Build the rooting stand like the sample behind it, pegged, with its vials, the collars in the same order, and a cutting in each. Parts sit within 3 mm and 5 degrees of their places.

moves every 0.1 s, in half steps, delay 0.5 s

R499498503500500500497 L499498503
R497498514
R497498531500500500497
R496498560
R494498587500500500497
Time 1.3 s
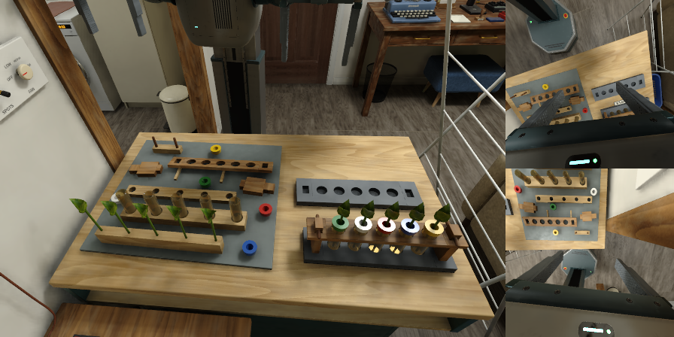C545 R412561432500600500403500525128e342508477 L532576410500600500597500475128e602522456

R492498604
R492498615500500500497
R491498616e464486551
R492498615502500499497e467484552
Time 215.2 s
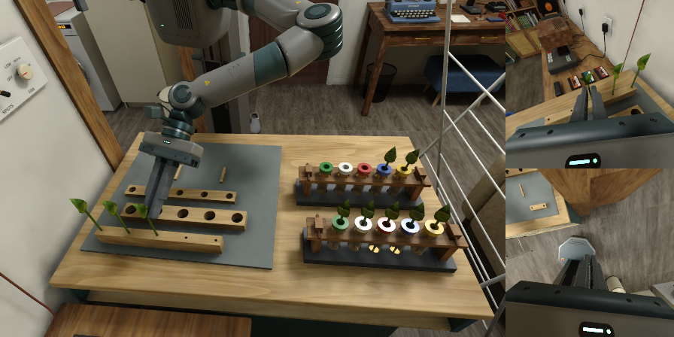C545 R367560485500600500410500543004e293502525 L438622335469558425407499538009e535561418

L500454504
L499432503
L501420504
L511414506499498498500
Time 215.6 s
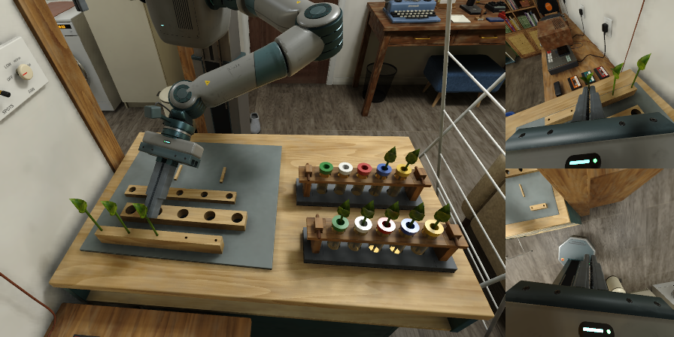C545 R367560485500600500410500543004e293502525 L438622335469558425407499538004e536561418

L530416510499492498500
L566434519500484500500
L602456528500474500500
L628474535500468500500
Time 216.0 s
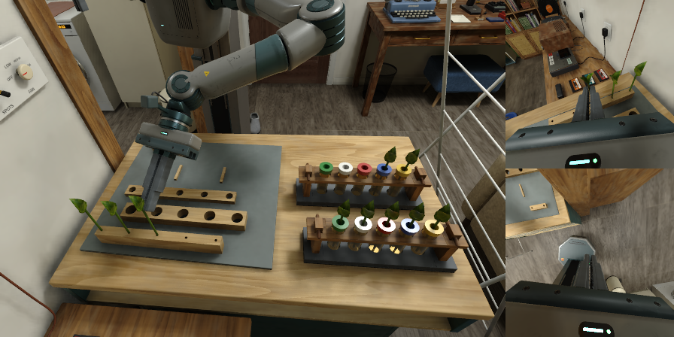C545 R367560485500600500410500543004e293502525 L438615335469558425407499538004e536558418

L638480537498466501500e572496551
L642484538498466501500
L640484538499466498500
L640486538501464497500
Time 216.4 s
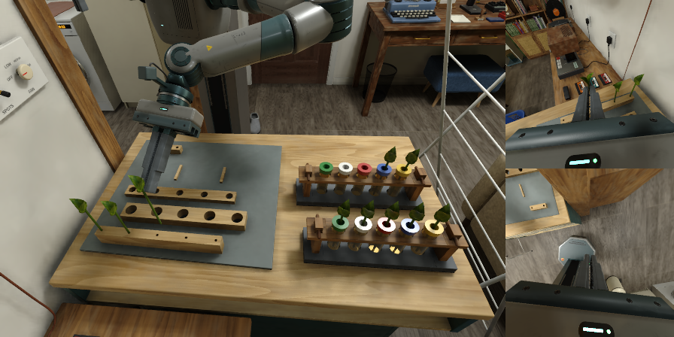C545 R367561485500600500410500543004e293502525 L445602337473558423405499533004e540552420

L640484538501464497500
L641486540500464500500
L642486542500464500500
L640484543500464500500
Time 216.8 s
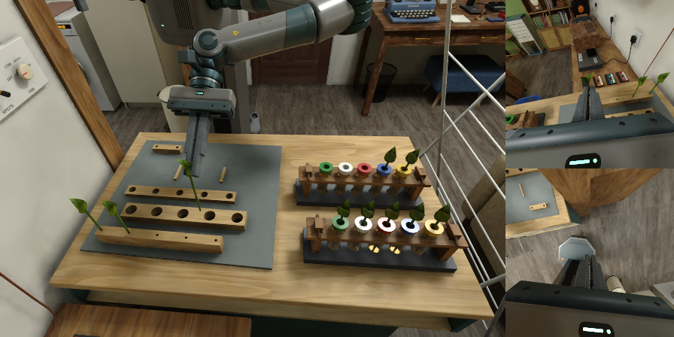C545 R367560485500600500410500543004e293503525 L468599343488557419401499514004e553552429

L639484541499464498500
L639484541499464498500
L640484543499464498500
L640484543499464498500
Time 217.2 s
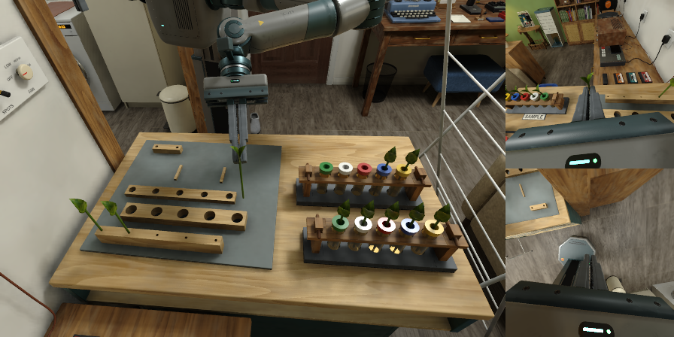C545 R367560485500600500410500543004e293503525 L492597350505557418400499494004e564553439

L641484545500466500500
L641484545500466500500
L641484545500464500500
L636488544499464498500
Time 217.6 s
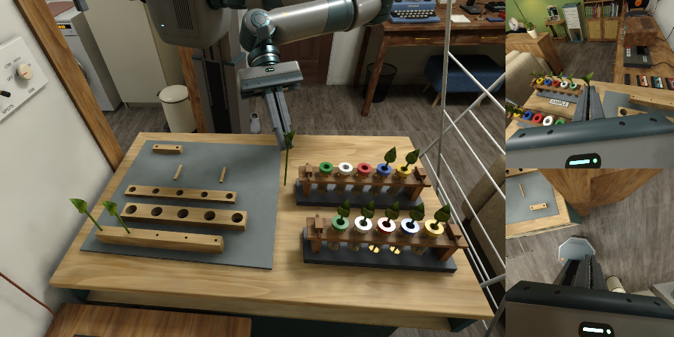C545 R367560485500600500410500543004e293503525 L516595356522557421404500473004e573555451

L629492543499466498500e522514554
L600510533499472498500e513514538
L564524524500480500500
L529524512500488500500
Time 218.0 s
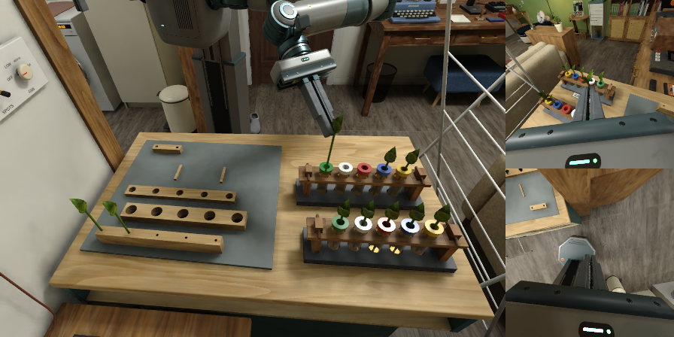C545 R367560485500600500410500543004e293503525 L540593363537557427411499455004e581558464

hold
hold
hold
hold
